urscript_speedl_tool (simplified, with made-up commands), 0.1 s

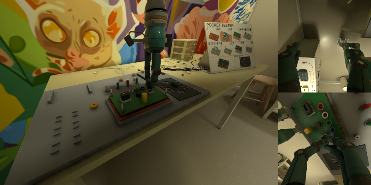R 42 132 289, -1 98 -17, -8 17 98, 1, tips 0 -10 145, 12 12 147, -12 4 145. L -557 -178 -147, 0 100 0, 86 0 52, 126, tips 0 75 145, 12 -74 147, -12 -74 147. Base. Head -31 31. Camera 208, 0 51 86, 100 0 0

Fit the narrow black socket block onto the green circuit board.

right: speedl(in_tool([-0.007, 0.002, 0.003, -0.27, 0.18, 0.13]), a=5)
right: rq_move(255)
right: set_thumb([0.000, 0.000, 0.000])
right: set_index([0.000, 0.000, 0.000])
right: set_middle([0.000, 0.000, 0.000])
left: speedl(in_tool([0.000, 0.000, 0.000, 0.00, 0.00, 0.00]), a=5)
left: rq_move(0)
left: set_thumb([0.000, 0.000, 0.000])
left: set_index([0.000, 0.000, 0.000])
left: set_middle([0.000, 0.000, 0.000])
set_base([0.000, 0.000, 0.00])
set_head([0.00, 0.00])
